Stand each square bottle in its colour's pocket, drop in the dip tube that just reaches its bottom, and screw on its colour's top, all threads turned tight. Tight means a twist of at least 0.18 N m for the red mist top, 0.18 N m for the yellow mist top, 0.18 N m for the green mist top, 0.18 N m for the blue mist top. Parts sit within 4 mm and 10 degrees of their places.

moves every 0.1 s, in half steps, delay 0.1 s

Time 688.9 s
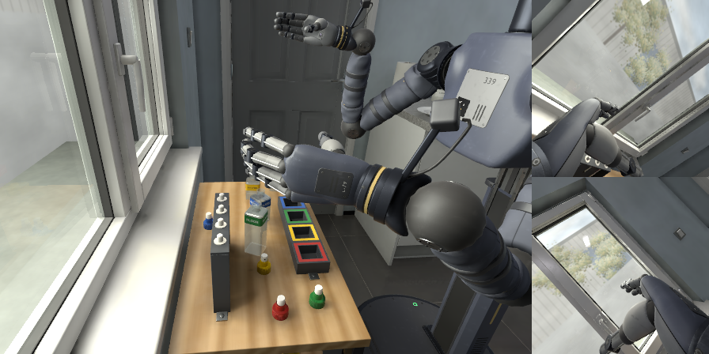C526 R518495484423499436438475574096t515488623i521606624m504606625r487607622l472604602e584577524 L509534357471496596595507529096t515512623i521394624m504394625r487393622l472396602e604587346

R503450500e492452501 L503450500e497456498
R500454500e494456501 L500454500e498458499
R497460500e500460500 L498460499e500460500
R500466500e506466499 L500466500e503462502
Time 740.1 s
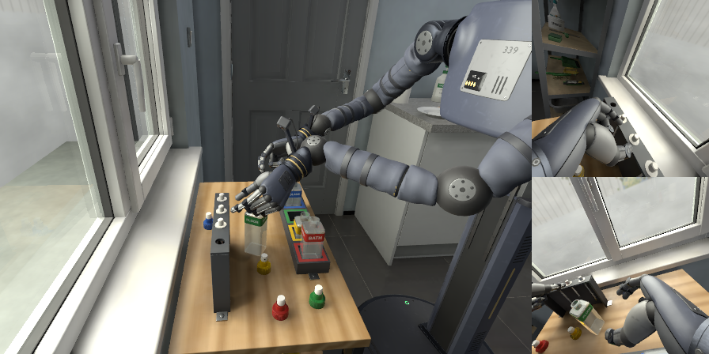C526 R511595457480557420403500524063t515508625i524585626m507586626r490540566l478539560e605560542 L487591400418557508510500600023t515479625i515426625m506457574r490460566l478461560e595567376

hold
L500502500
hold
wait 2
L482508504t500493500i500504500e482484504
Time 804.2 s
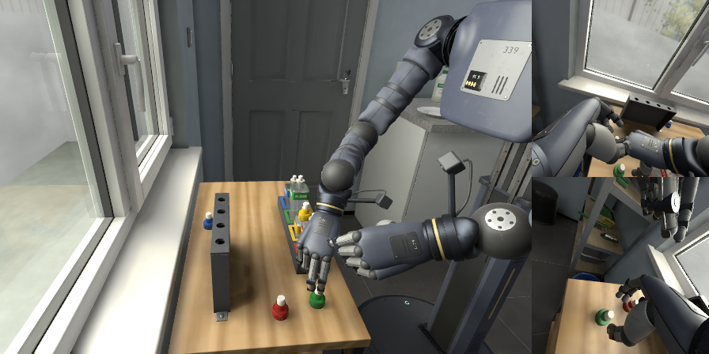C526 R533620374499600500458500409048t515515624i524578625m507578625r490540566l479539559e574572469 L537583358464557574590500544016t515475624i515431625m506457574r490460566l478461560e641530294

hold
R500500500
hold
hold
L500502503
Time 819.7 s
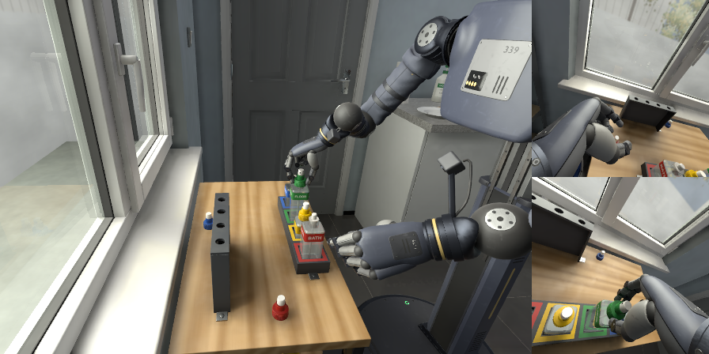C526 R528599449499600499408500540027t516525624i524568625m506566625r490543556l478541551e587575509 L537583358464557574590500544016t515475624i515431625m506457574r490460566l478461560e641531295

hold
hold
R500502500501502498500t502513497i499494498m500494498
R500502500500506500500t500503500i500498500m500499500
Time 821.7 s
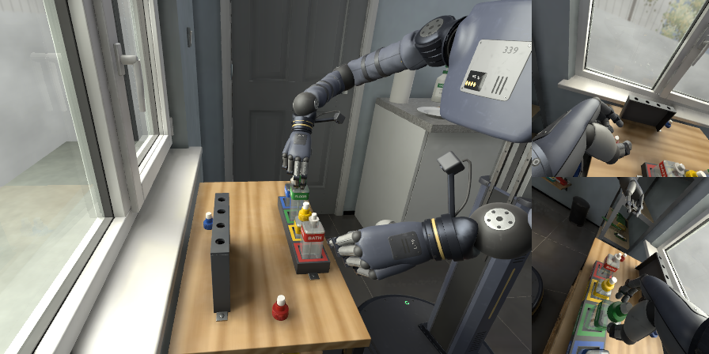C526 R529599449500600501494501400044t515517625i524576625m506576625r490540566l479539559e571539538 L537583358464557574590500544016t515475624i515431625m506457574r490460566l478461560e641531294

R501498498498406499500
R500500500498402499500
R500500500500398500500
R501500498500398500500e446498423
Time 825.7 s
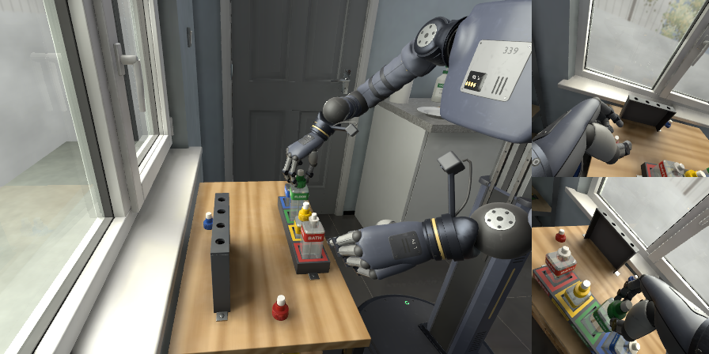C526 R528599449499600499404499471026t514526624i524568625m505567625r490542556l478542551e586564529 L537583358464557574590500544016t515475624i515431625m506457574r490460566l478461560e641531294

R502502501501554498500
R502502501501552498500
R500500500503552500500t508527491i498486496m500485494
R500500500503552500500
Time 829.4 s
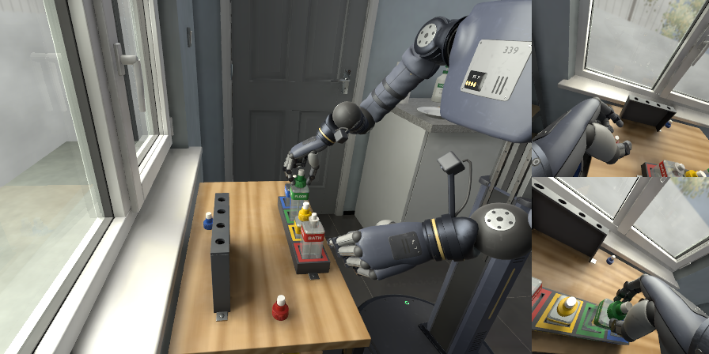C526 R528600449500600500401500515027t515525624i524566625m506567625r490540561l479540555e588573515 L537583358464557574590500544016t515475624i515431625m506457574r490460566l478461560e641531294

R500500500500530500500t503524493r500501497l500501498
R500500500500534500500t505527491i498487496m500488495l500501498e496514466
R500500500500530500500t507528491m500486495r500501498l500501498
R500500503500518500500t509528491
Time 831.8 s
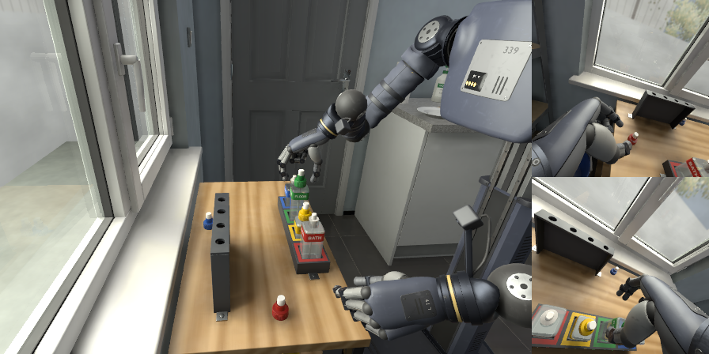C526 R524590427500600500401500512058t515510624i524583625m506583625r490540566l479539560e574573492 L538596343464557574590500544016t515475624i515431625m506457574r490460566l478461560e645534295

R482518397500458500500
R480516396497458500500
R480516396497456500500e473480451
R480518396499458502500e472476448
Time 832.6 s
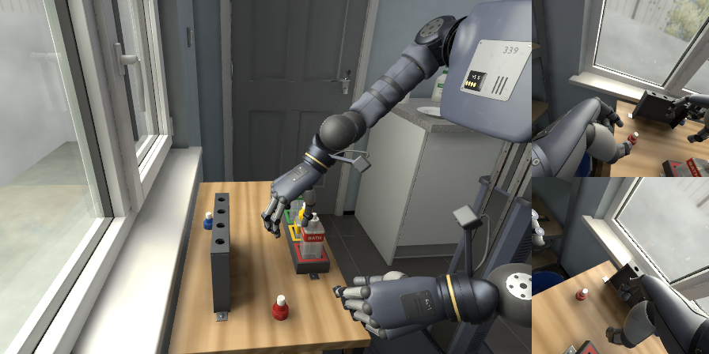C526 R515599381500600501414501449058t515510624i524583625m506583625r490540566l479539560e564564467 L538596343464557574590500544016t515475624i515431625m506457574r490460566l478461560e645534295

R486576433497462500500
R491584450497466500500e494480462
R494574465499474502500e487474472
R494552478499482502500e487476477
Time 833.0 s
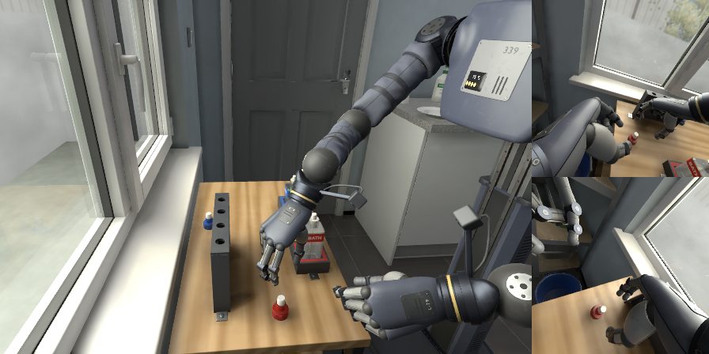C526 R513615368500600501431501427058t515511624i524583625m506583625r490540566l479539560e563559457 L538596343464557574590500544016t515475624i515431625m506457574r490460566l478461560e645534295

R497526490e493486489
R498508499 L500498500
hold
hold
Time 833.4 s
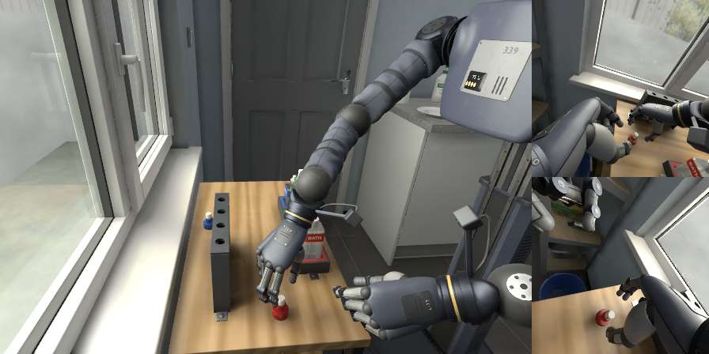C526 R512620366500600501435500424058t515511624i524583625m506583625r490540566l479539560e562557455 L538596343464557574590500544016t515475624i515431625m506457574r490460566l478461560e645534295

R500520500t500506500i500495500m500495500e502498497
R500540500e500494490
R500550500i500495500m500495500e501490483
R500554503t500504500i500495500m500495499e503490477
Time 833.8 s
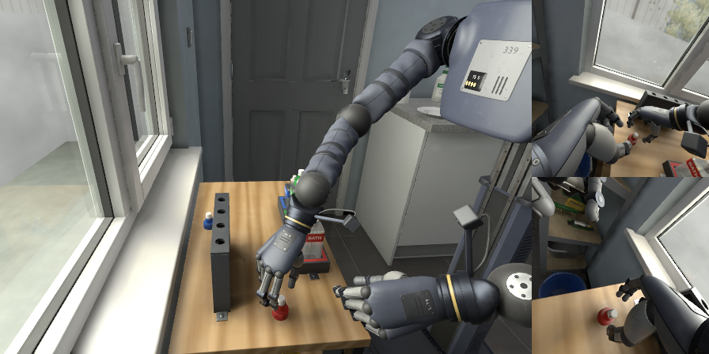C526 R512626365500600500435500424048t515515624i524579625m506579626r490540566l479539560e562556453 L538596343464557574590500544016t515475624i515431625m506457574r490460566l478461560e645534295

R500548503t500504500i500495500m500495500e506492477
R499536502i500495500m500495500e510498477
R499518502t500503500i500495500m500495500e508500486
R500506500t500503500i500495500m500495500
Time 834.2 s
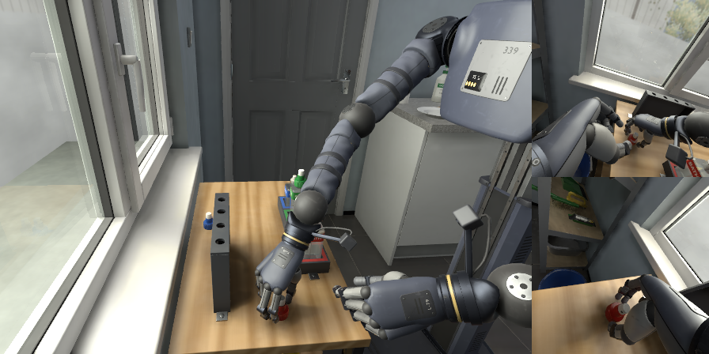C526 R512635366500600500435500424038t515519624i524573625m506572625r490540566l479539560e563555448 L538596343464557574590500544016t515475624i515431625m506457574r490460566l478461560e645534295

Rt500503500i500495500m500495500
Rt500504500i500495500m500495500
Ri500495500m500495500
Rt500499500i500498500m500501500
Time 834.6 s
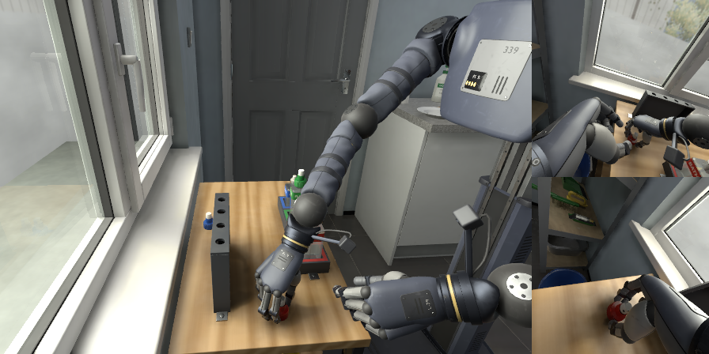C526 R512635366500600500435500424030t515522624i524567625m506567626r490540566l479539560e564554448 L538595343464557574590500544016t515475624i515431625m506457574r490460566l478461560e645534295

Rt501507499i499498499m500497499r500500499l500500499
R500494503500498500500t501516497i499495498m500494497r500500497l501500497
R502470504500492500500t502521495i499492497m500490496e474488530
R505444509500482500500i499491497r500500497l501501497e455478554
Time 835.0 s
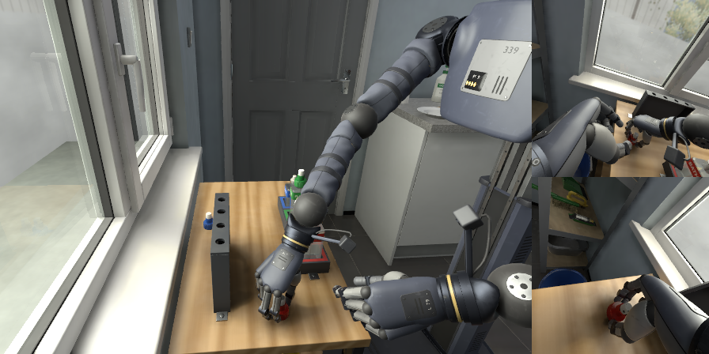C526 R512634366500600500436500423028t515523624i524566625m506567625r490540564l479539558e561554451 L538596343464557574590500544016t515475624i515431625m506457574r490460566l478461560e645534295

R513438525500460500500t501520495i499490498m499490497r500500497e452474571
R520444539500438500500r500500497l500500498
R521452544501426498500r500500497l500500498
R522458543500424497500
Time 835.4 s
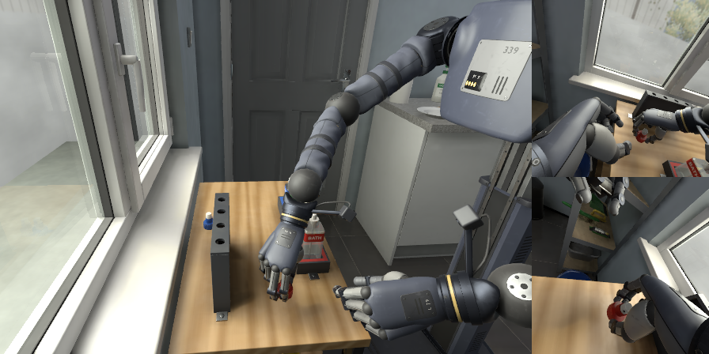C526 R515622372499600501467500406027t515524624i524565625m506566625r490540560l479540555e552548465 L538595343464557574590500544016t515475624i515431625m506457574r490460566l478461560e645534295

R524460541498424499500t502520495m500490496r500501497l500501498
R521460542498424499500
R521460542500424497500
R522462543501426498500r499501499l500501498
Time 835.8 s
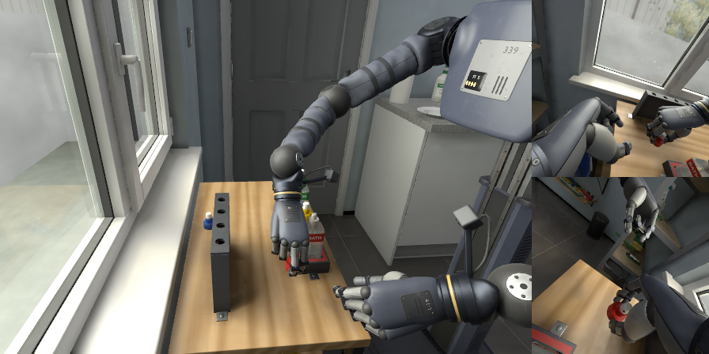C526 R520613381499600500523500403027t515523624i524565625m506566625r491541557l479541553e550546470 L538595343464557574590500544016t515475624i515431625m506457574r490460566l478461560e645534295

R522462543500426500500
R522462543501424498500
R522462543501424498500r500502499
R522462543501424498500e488468480
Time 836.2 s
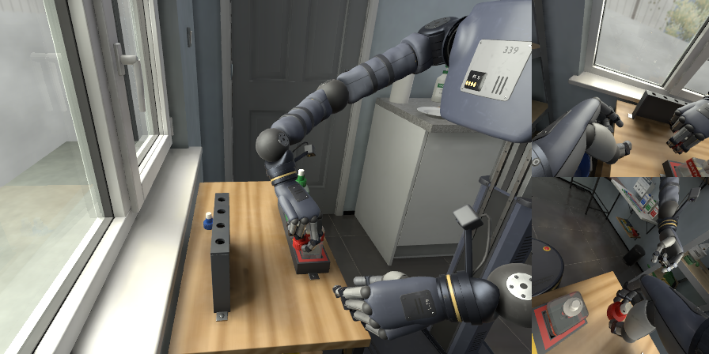C526 R525605391499600500572501430027t515523624i524565625m506566625r490541557l478542551e548541469 L538595343464557574590500544016t515475624i515431625m506457574r490460566l478461560e645534295

R522462543501424498500e488466483
R521460542501426498500
R524462541501426498500
R524466541501426498500
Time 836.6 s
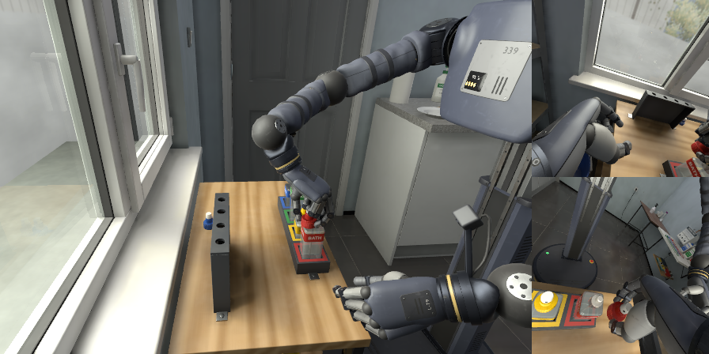C526 R530596400499600500598501479027t515523624i524565625m506566625r490543556l478542551e545535467 L538596343464557574590500544016t515475624i515431625m506457574r490460566l478461560e645534295

R519482535501436498500
R513504528501450498500
R508526516501472498500
R503536505e506508489
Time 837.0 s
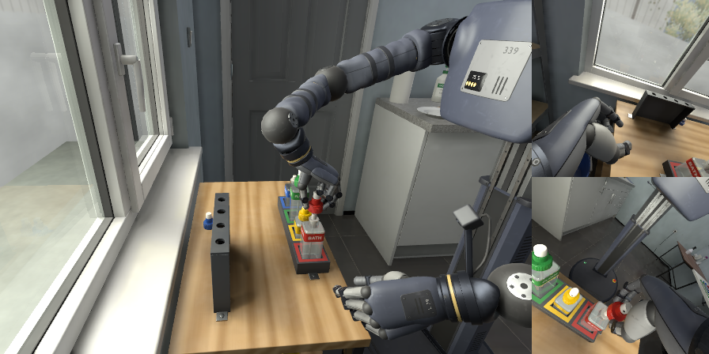C526 R534594407500600500597500522027t515523624i524565625m506566625r490543556l478542551e545535465 L538595343464557574590500544016t515475624i515431625m506457574r490460566l478461560e645534295

R502526501500498500500
hold
hold
R500500500
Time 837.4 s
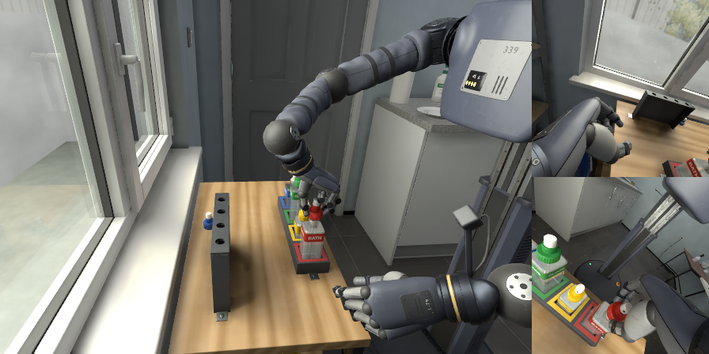C526 R534599407500600500597500524027t515523624i524565625m506566625r490543556l478542551e546535465 L538595343464557574590500544016t515475624i515431625m506457574r490460566l478461560e645534295

hold
R498506499
R497510500
R499512502
R500512500
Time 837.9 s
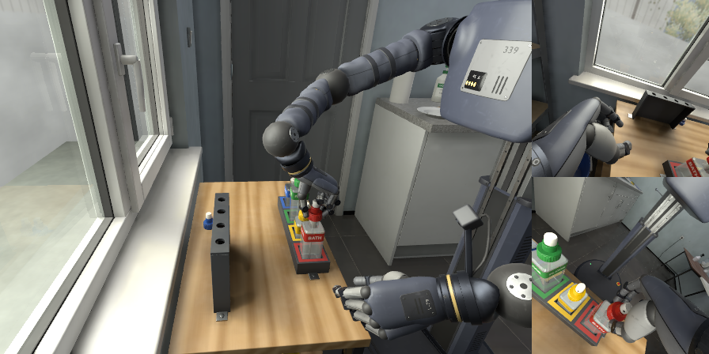C526 R533601407500600500597500524027t515523624i524565625m506566625r490543556l478542551e546536464 L538596343464557574590500544016t515475624i515431625m506457574r490460566l478461560e645534295

R500508500
hold
hold
R500504500
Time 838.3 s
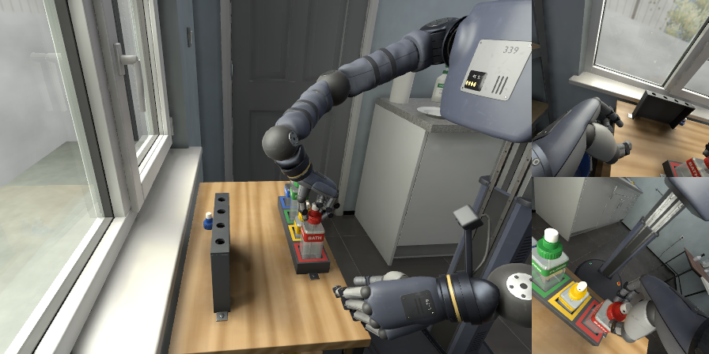C526 R533602407500600500597500524027t515523624i524565625m506566625r490543556l478542551e547536463 L538596343464557574590500544016t515475624i515431625m506457574r490460566l478461560e645534295

R500508500502508501500
R501506498500542500500
R501502498500580500500
R500504500500598500500e498524590
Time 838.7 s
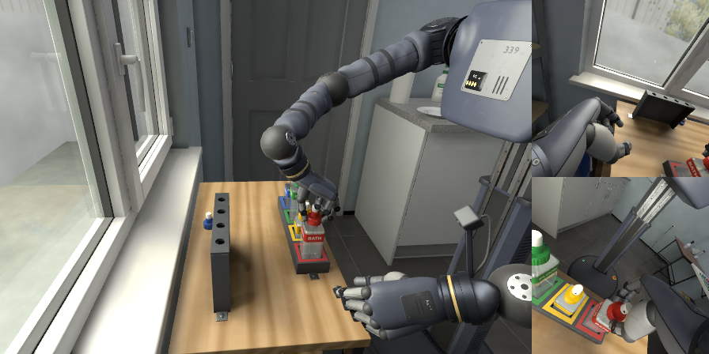C526 R534603407500600501600501493027t514523624i524565625m506566625r490543556l478542551e546539470 L538596343464557574590500544016t515475624i515431625m506457574r490460566l478461560e645534295

R499504502497600500500
R500502500497600500500
R500504500500602500500t503520495e516516599
R498504499500602500500
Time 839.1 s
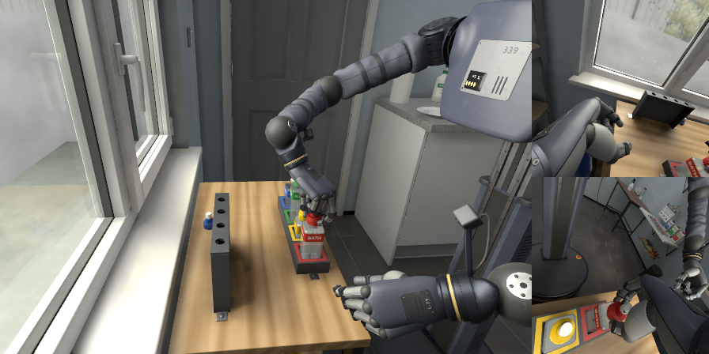C526 R533603407499600501567501426027t514523624i524565625m506566625r490543556l478542551e548543492 L538595343464557574590500544016t515475624i515431625m506457574r490460566l478461560e645534295

R498504499497600500500
R500502500497596500500e527516567
R502504501498592499500e543546546
R501504498497594500500e562578525
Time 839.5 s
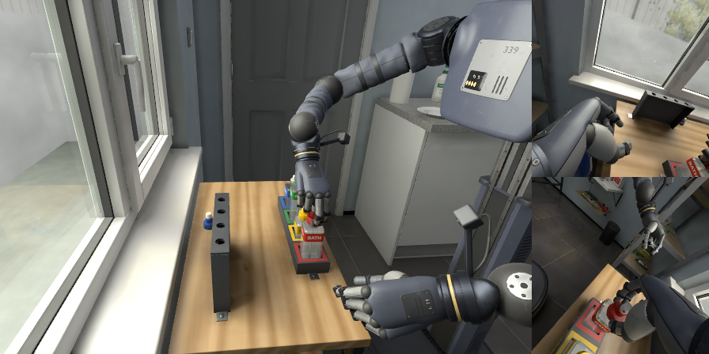C526 R533603407500600501501501400027t515523624i524565625m506566625r490543556l478542551e555549506 L538595343464557574590500544016t515475624i515431625m506457574r490460566l478461560e645534295

R498502499499596502500e562578505
R498502499500598500500
R498502499500600500500
R500502500502600501500
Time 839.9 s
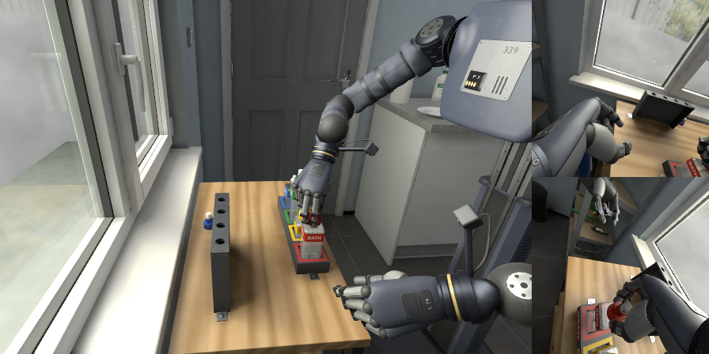C526 R533603407501600500433500425027t515523624i524565625m506566625r490543556l478542551e567564504 L538595343464557574590500544016t515475624i515431625m506457574r490460566l478461560e645534295

R500502500502600501500
R500502500502602501500
R500502500502600501500e530534409
R502502501502570501500t504521494i498491497m500491497e509512436
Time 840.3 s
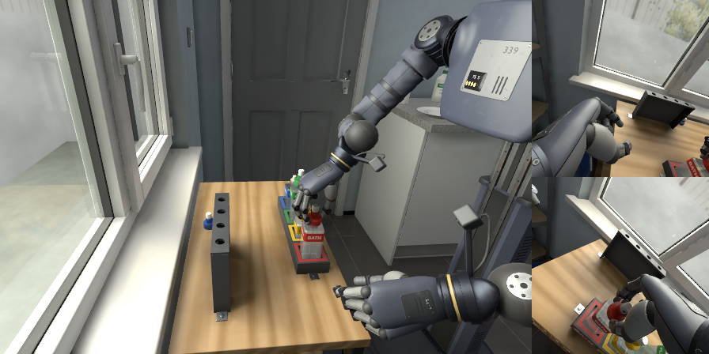C526 R533603407500600499400500492027t515523624i524565625m506566625r490543556l478542551e575574487 L538595343464557574590500544016t515475624i515431625m506457574r490460566l478461560e645534295

R503502500502530501500
hold
hold
R500502500500502500500t502518495m500492497
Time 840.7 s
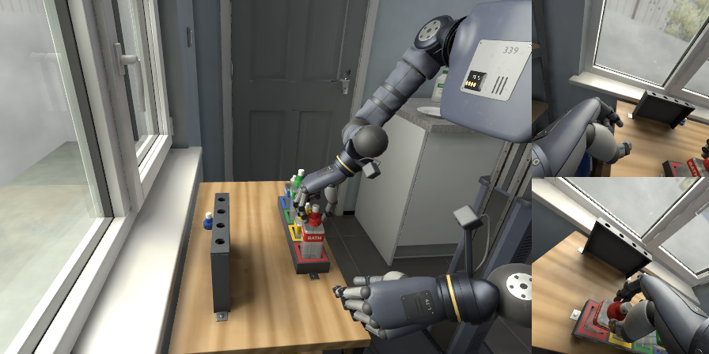C526 R533604407500600500400500505027t516524624i524566625m506566625r490543556l478542551e575574483 L538595343464557574590500544016t515475624i515431625m506457574r490460566l478461560e645534295

R501502498500506500500t501508499i499496499m500496499
Rt500499500i500501500m500501500
Rt500498500i500502500m500501500
R500502500501496498500t501498500i500503500m500503500
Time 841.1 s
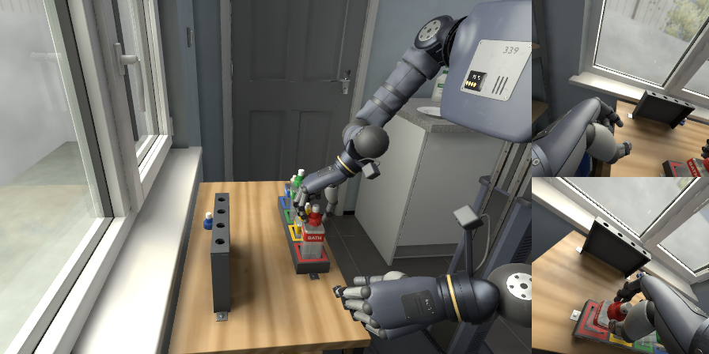C526 R533604407499600500400499508031t515522624i524567625m506568626r490543556l478542551e575574483 L538595343464557574590500544016t515475624i515431625m506457574r490460566l478461560e645534295

R500500500501488498500t501497500i500504500m500504500
R499498502500454500500t500494500i500508500m500508500r500499502l500499501
R498498499500418500500t500496500i500507500r500499504l500498505
R500500500500402500500r500497505l500499504e464458589
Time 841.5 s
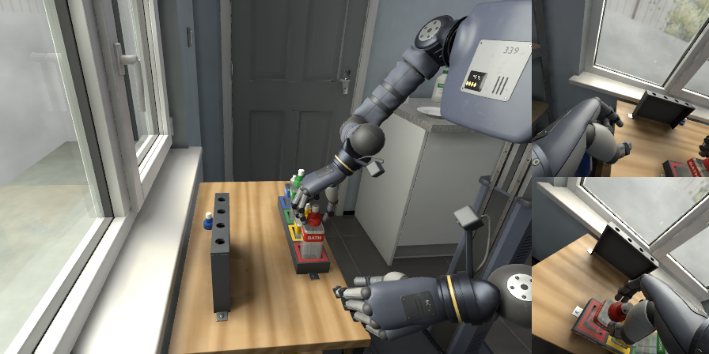C526 R533604407500600501404500474043t515517624i524575625m506575626r490542558l478540553e572572491 L538596343464557574590500544016t515475624i515431625m506457574r490460566l478461560e645534295

R500498500497400500500r500498506l500499503
R500498500498400499500r500500504l501498503
R500498500500400500500t500501500r500501503l501499503
R500498500498404499500r500500502
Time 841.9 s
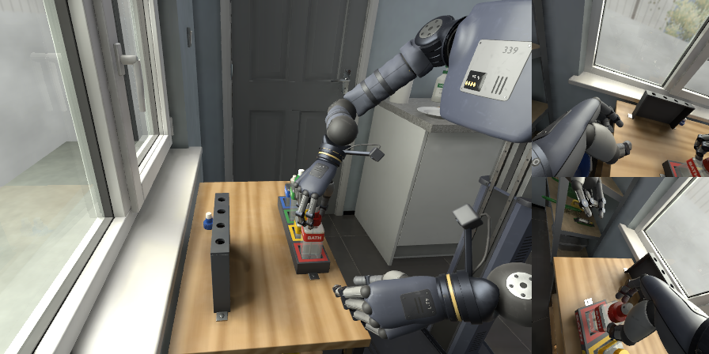C526 R533604407500600501448501414045t515517624i524576625m506577626r490541564l479538557e563560505 L538595343464557574590500544016t515475624i515431625m506457574r490460566l478461560e645534295

R499498502498408499500l500500502
R499498502497410500500r500500501e455446493
R500498500498412499500r500500501l500500501
R498496499498410499500
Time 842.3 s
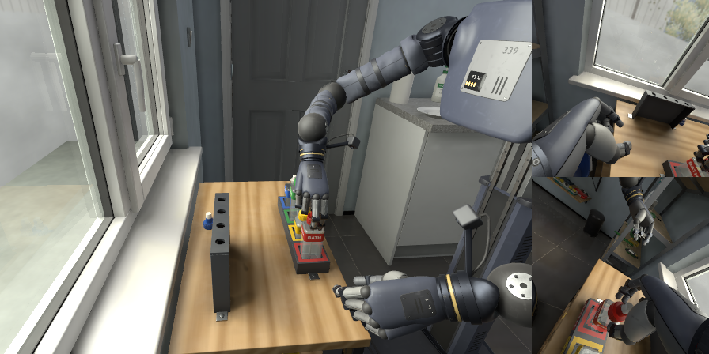C526 R533604407499600501514501401044t515517624i524576625m506577626r490540566l478538559e554549504 L538596343464557574590500544016t515475624i515431625m506457574r490460566l478461560e645534295

R500496497498404499500
R500498500500400500500
R500500500500400500500
R500500500500400500500
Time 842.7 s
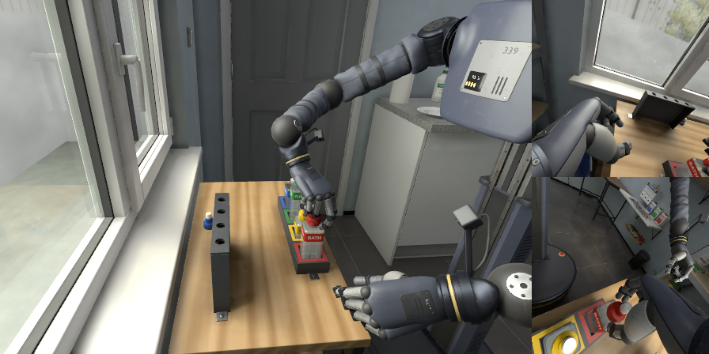C526 R533604407500600500577500437044t515517624i524576625m506577626r490540566l478539559e549546488 L538596343464557574590500544016t515475624i515431625m506457574r490460566l478461560e645534295

R502498501500400500500e482466402
R502498501502400501500
R499500502502400501500
R499500502502422501500
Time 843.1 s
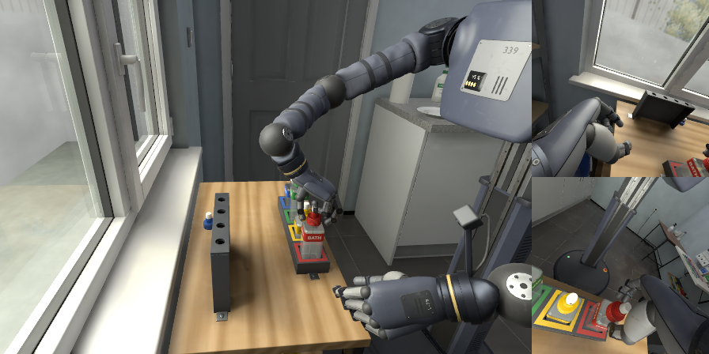C526 R534604407500600499600500508044t515517624i524576625m506577626r490540566l478539559e547539467 L538596343464557574590500544016t515475624i515431625m506457574r490460566l478461560e645534295

R500500500502462501500
hold
hold
R499500502
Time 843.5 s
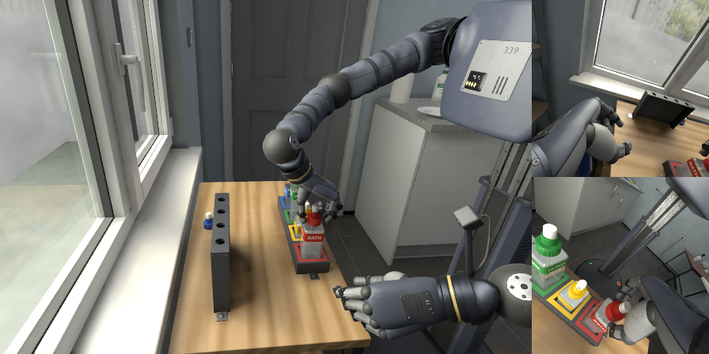C526 R534604407500600500597500524044t515517624i524576625m506577626r490540566l478539559e547538463 L538595343464557574590500544016t515475624i515431625m506457574r490460566l478461560e645534295

Re497492500
hold
hold
Rt500504500i500496500m500495500
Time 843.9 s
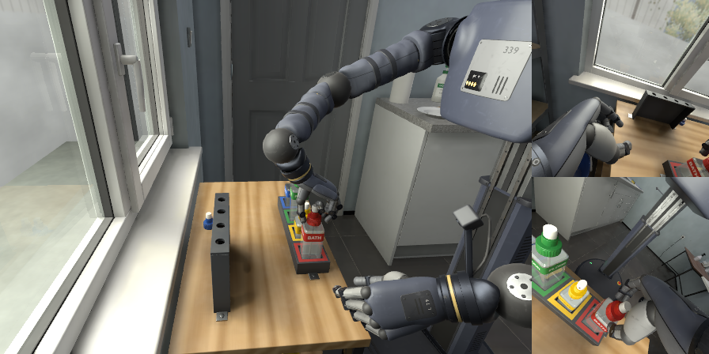C526 R534603407500600500597500524044t515517624i524576625m506577626r490540566l478539559e547537463 L538596343464557574590500544016t515475624i515431625m506457574r490460566l478461560e645534295

Rt500505500i500495500
Ri500495500m500494500
Rt499504500i500495500m500494500
Rt499503500i500495500m500494500
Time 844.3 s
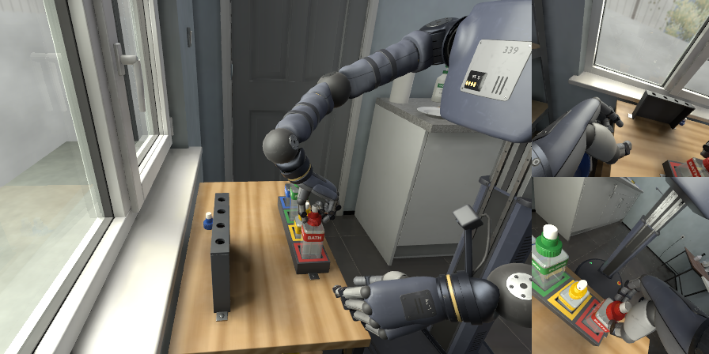C526 R533604407500600500597500524032t515522624i524570625m506569626r490540566l478539559e547537463 L538596343464557574590500544016t515475624i515431625m506457574r490460566l478461560e645534295

Rt500504500i500495500m500494500
Rt500499500i500501500m500494500
Rt501505499i500498499m500498499
Rt501514497i499494498m500496497r500500497l501501498
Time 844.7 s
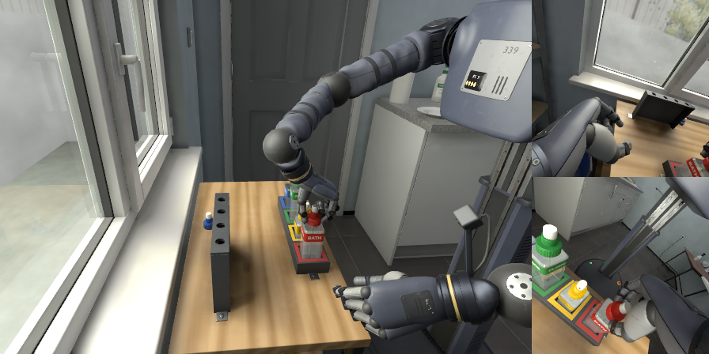C526 R534603407500600500597500524030t515522625i524568625m506565626r490540566l478539559e547537463 L538595343464557574590500544016t515475624i515431625m506457574r490460566l478461560e645534295

Rt501517496i499493498m500495497
R500500500500508500500t501515497r500500497l501501497
R500502500500542500500i499493499m500493498r500500497
R500502500500580500500r500500497l500500498
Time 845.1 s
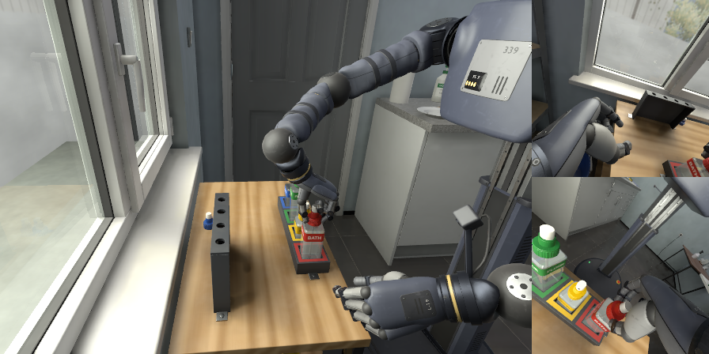C526 R533604407500600500599500510027t515524624i524568625m506566625r490540562l479540556e547538466 L538596343464557574590500544016t515475624i515431625m506457574r490460566l478461560e645534295

R500502500500596500500t502515496i499492498r500500497l500500498
R499502502498600499500t502517496i499491498m500492497r500500497l500500498e505524601
R500502500497600500500t502519495m499491497l500501498
R500502500499600502500t503520494i499490497m499491496r500501497l500501498
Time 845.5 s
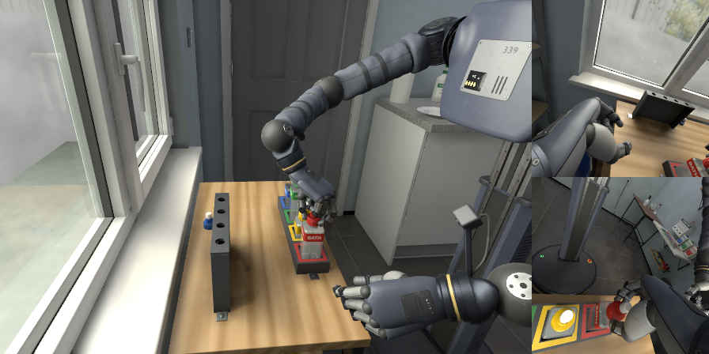C526 R533604407500600500580501440027t514524624i524567625m506565625r490540559l479540553e548544486 L538595343464557574590500544016t515475624i515431625m506457574r490460566l478461560e645534295

R500502500500602500500l500501498
R500502500498600499500t503520495e522508583
R501502498497594500500i498491498r499501499l500501499e530520566
R501502498499590502500e540540546
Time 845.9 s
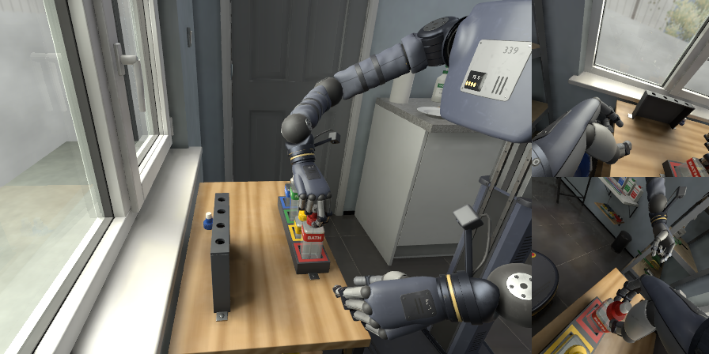C526 R533604407500600501519501402027t514524624i524566625m506565625r490541557l478541551e553547503 L538596343464557574590500544016t515475624i515431625m506457574r490460566l478461560e645534295

R501502498499588502500
R501502498499588502500
R501502498500590500500
R500502500500594500500
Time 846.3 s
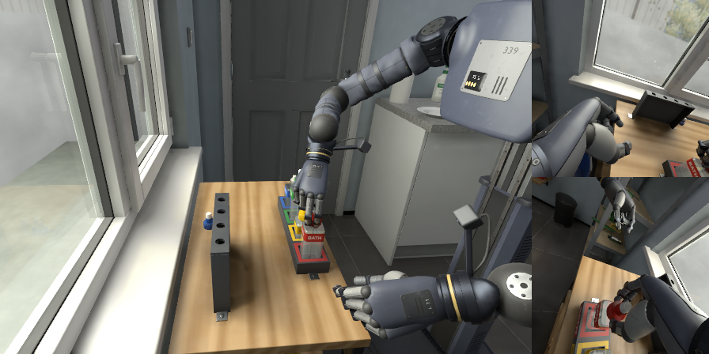C526 R533604407500600500453501412027t514524624i523567625m506565625r490542556l478542551e561556507 L538595343464557574590500544016t515475624i515431625m506457574r490460566l478461560e645534295

R498502499499598502500
R498502499500602503500
R501502498502602501500
R500502500502602501500
